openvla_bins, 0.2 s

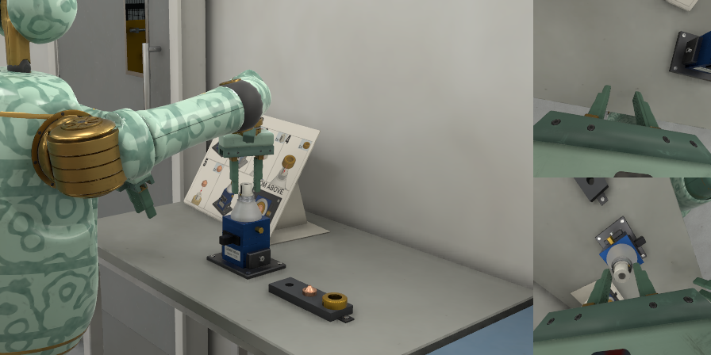R -45 20 1676, -1 97 25, -95 7 -31, 39. L -277 73 1760, 27 84 47, 64 21 -74, 40. Base. Camera 626, 1 -97 -25

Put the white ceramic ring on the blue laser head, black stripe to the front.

128 128 128 128 128 128 100 128 128 128 128 128 128 93 128 128 128
